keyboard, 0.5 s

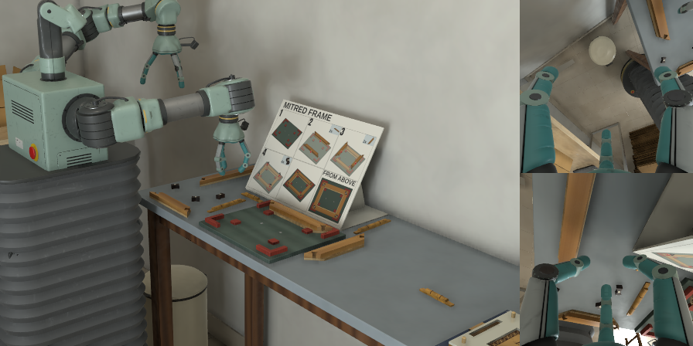R -91 752 2255, 0 100 -1, 47 -1 -88, 55, tips 0 -35 147, 31 18 147, -30 18 147. L -299 525 2488, 0 100 0, 61 0 -79, 142, tips 0 82 147, 71 -41 147, -71 -41 147. Base. Camera 816, 0 32 95, 100 -1 0

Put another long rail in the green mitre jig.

R> d3 f24 w56 q4 L> w1
